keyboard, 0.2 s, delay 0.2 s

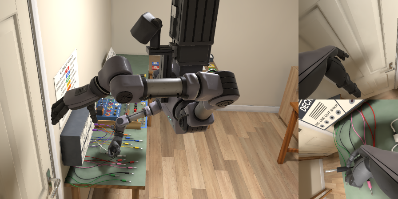R -165 1188 1466, 29 30 -91, -65 76 4, 0, tips 13 38 108, 21 52 109, 5 45 63, -12 43 56, -28 40 51. L -209 483 780, -17 98 14, 98 16 8, 96, tips 15 12 123, 26 -105 124, 5 -106 125, -16 -106 122, -40 -102 103. Base. Camera 2103, 2 47 88, 100 -4 0

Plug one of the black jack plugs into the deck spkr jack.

R> a11 r8 s4 k4 e11 l12
